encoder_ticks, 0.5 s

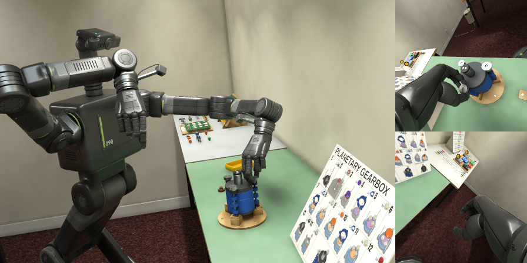R joints 143 45 -112 116 -88 102 -74, 416 -241 352, 0 0 -100, 70 -71 0, 21, tips 15 22 124, 15 72 126, 6 44 74, -10 40 66, -22 40 59. L joints 83 25 -74 61 109 -78 -63, 564 92 138, 0 0 -100, 7 100 0, 21, tips 18 -28 125, 24 -65 126, 6 -63 126, -10 -42 56, -22 -42 51. Torso joints 293. Base. Camera 1139 -1040 628, -55 80 -24, 84 53 -12
3673,2560,773,3372,1046,3204,1208,21,15,22,124,15,72,126,6,44,74,-10,40,66,-22,40,59,2990,2335,1205,2738,3290,1161,1337,21,18,-28,125,24,-65,126,6,-63,126,-10,-42,56,-22,-42,51,293,0,0,2048

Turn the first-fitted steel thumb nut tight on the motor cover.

3672,2560,773,3370,1045,3203,1206,21,15,21,124,15,71,126,6,44,74,-10,40,66,-21,39,59,3025,2459,1095,3042,2980,1417,2100,29,19,-24,125,24,-69,126,6,-68,126,-10,-43,56,-21,-41,52,293,0,0,2048
